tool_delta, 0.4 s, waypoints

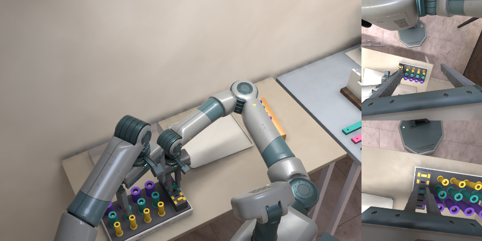R -84 1433 982, 0 100 0, -89 0 -46, 23. L -144 1062 703, 0 100 0, -65 0 -76, 128. Base. Camera 1550, -3 74 68, 100 4 0

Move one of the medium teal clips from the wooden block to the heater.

R500500520500500500510 L500500500 B500500500
